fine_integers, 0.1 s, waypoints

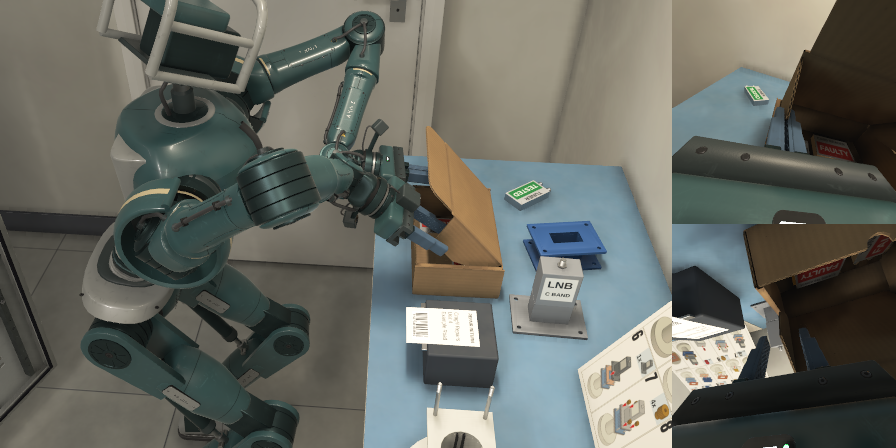R 474 -106 132, 82 -1 -57, 4 100 4, 42. L 483 109 104, 99 5 -14, 5 -100 5, 2. Base. Camera 359 -1038 935, -5 76 -64, 100 7 1
47414,-10585,13219,717,21707,190,4203,48343,10864,10432,23675,1121,20592,236,0,0,0

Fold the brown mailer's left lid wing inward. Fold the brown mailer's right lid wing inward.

47366,-10653,13298,742,21699,244,4209,48450,11123,10357,23834,1272,20563,301,-33,50,3
